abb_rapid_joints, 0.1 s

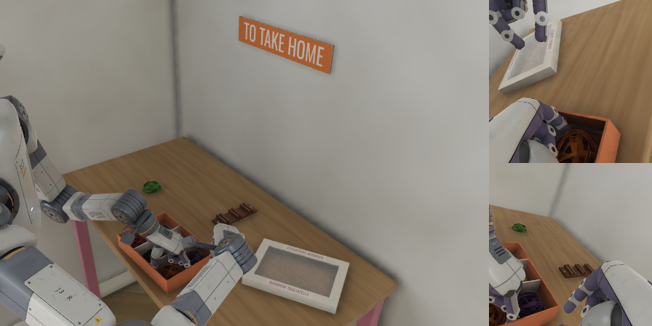R joints 60 48 -74 95 117 -44 -40, 521 -80 128, -15 40 -91, 40 86 31, 5, tips 15 32 125, 15 62 125, 7 43 74, -10 40 66, -22 39 59. L joints 12 15 -46 118 5 -81 32, 424 -5 19, -3 -7 -100, -94 35 0, 44, tips 15 -7 124, 15 -87 126, 6 -44 66, -10 -42 59, -21 -41 53. Torso joints 679. Base. Camera 288 -907 905, 30 81 -51, 94 -33 3
T_ROB_R: MoveAbsJ [60.3,47.8,-74.4,94.5,117.0,-43.6,-39.5], vmax, fine, tool0;
T_ROB_R: g_MoveTo 5.5;
T_ROB_R: Set_thumb [14.6,32.4,124.8];
T_ROB_R: Set_index [15.5,62.3,125.4];
T_ROB_R: Set_middle [6.5,43.5,74.1];
T_ROB_R: Set_ring [-9.9,40.2,66.1];
T_ROB_R: Set_little [-21.6,39.4,59.2];
T_ROB_L: MoveAbsJ [12.3,14.7,-46.1,117.7,4.5,-80.7,32.2], vmax, fine, tool0;
T_ROB_L: g_MoveTo 44.3;
T_ROB_L: Set_thumb [15.2,-6.5,124.5];
T_ROB_L: Set_index [15.0,-87.2,125.5];
T_ROB_L: Set_middle [6.3,-44.4,66.4];
T_ROB_L: Set_ring [-9.6,-41.9,58.5];
T_ROB_L: Set_little [-21.2,-40.8,53.2];
Set_torso [679.3];
Set_base [0.0,0.0,0.0];

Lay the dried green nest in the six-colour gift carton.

T_ROB_R: g_MoveTo 5.4;
T_ROB_R: Set_thumb [14.6,32.5,124.8];
T_ROB_R: Set_index [14.9,62.8,125.5];
T_ROB_R: Set_middle [6.5,43.4,74.0];
T_ROB_R: Set_ring [-10.0,40.3,65.8];
T_ROB_R: Set_little [-21.6,39.3,59.1];
T_ROB_L: MoveAbsJ [12.6,14.5,-46.0,118.3,4.8,-81.7,32.1], vmax, fine, tool0;
T_ROB_L: g_MoveTo 48.2;
T_ROB_L: Set_thumb [15.2,-3.0,124.5];
T_ROB_L: Set_index [15.0,-90.2,125.5];
T_ROB_L: Set_middle [6.3,-43.4,70.4];
T_ROB_L: Set_ring [-9.6,-40.9,61.0];
T_ROB_L: Set_little [-21.2,-39.8,55.7];
Set_base [0.1,-0.1,0.0];
